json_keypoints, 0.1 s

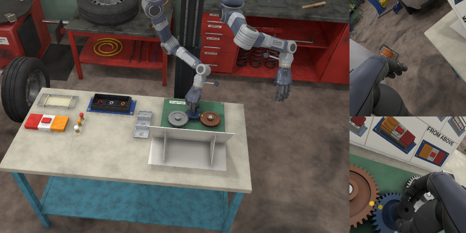R 340 75 80, 0 1 -100, 92 -40 0, 28, tips 15 24 125, 24 67 125, 6 67 125, -10 42 56, -22 41 51. L 354 502 286, 0 0 -100, -100 0 0, 96, tips 15 12 123, 21 -106 124, 4 -106 125, -13 -107 122, -28 -104 102. Base. Camera 1664 49 1416, -68 -4 -73, -11 99 4
{"right": {"points": [339.9, 73.7, 199.9, 317.9, 84.4, 80.0, 361.9, 65.3, 79.8], "thumb": [15.1, 24.0, 124.7], "index": [24.1, 67.0, 124.6], "middle": [5.9, 66.9, 125.2], "ring": [-10.2, 41.8, 56.1], "little": [-21.6, 41.4, 51.1]}, "left": {"points": [353.8, 501.7, 406.4, 296.0, 501.8, 286.3, 412.0, 501.6, 286.5], "thumb": [15.1, 12.0, 123.1], "index": [21.1, -105.7, 124.2], "middle": [4.0, -106.2, 125.3], "ring": [-12.5, -106.9, 121.5], "little": [-28.1, -104.4, 102.2]}, "base": [0.0, 0.0, 0.000]}

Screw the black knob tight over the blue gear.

{"right": {"points": [338.7, 74.1, 198.4, 327.6, 86.6, 78.4, 349.0, 61.0, 78.4], "thumb": [17.9, 45.5, 119.0], "index": [22.6, 58.4, 122.2], "middle": [5.7, 56.5, 121.3], "ring": [-10.5, 42.0, 56.0], "little": [-21.1, 41.5, 51.0]}, "left": {"points": [354.3, 501.3, 406.2, 296.5, 501.4, 286.1, 412.5, 501.3, 286.3]}, "base": [0.0, 0.1, 0.000]}
